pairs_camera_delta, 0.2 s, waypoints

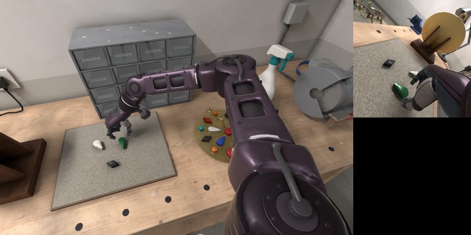R -193 61 604, 0 69 72, -94 25 -24, 23, tips 13 14 105, 12 64 106, 5 36 62, -8 34 55, -18 33 50. Base. Head -43 46. Camera 1406, 0 -69 -72

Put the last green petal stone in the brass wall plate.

position x=-4 y=+3 z=+1 rotation rx=-0.2 ry=+0.3 rz=+0.4 grip=-1 thumb thumb_x=+0 thumb_y=+0 thumb_z=+0 index index_x=+0 index_y=+0 index_z=+0 middle middle_x=+0 middle_y=+0 middle_z=+0 ring ring_x=+0 ring_y=+0 ring_z=+0 little little_x=+0 little_y=+0 little_z=+0 | base forward=+0 left=+0 turn_left=+0.0 | head pan=+0.1 tilt=+0.0
